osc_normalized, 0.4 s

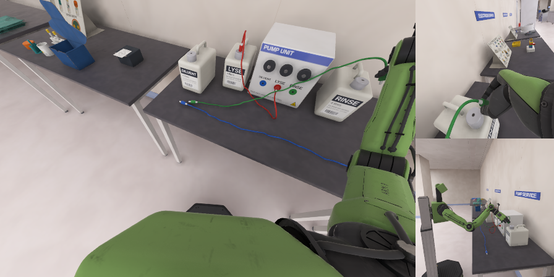R 610 -583 256, 71 -14 -69, -25 -97 -6, 4, tips 9 34 124, 16 61 125, 6 45 63, -10 43 57. Base. Head 4 58. Camera 119 5 548, 53 4 -85, 7 -100 0

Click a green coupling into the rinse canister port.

[0.035, -0.008, 0.015, 0.030, -0.048, -0.028, 1.00, -0.004, -0.015, 0.006, 0.001, 0.008, 0.005, 0.000, 0.000, 0.000, 0.000, 0.007, -0.008, 0.000, 0.000, 0.000, 0.000, 0.000]
